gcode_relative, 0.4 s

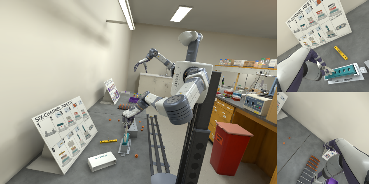R 376 -409 462, 0 0 -100, 100 0 0, 96, tips 15 -12 123, 21 106 124, 4 106 125, -13 107 122, -28 104 102. L 445 197 153, 2 0 -100, -98 -22 -2, 1, tips 16 -35 125, 16 -59 126, 6 -44 68, -10 -41 60, -22 -41 55. Base. Camera 434 1026 565, -4 -98 -22, -99 2 12

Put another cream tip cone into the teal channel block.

T2 G91 G1 X-0.4 Y-0.5 Z-35.6 A0.0 B0.0 C0.0 S0.0
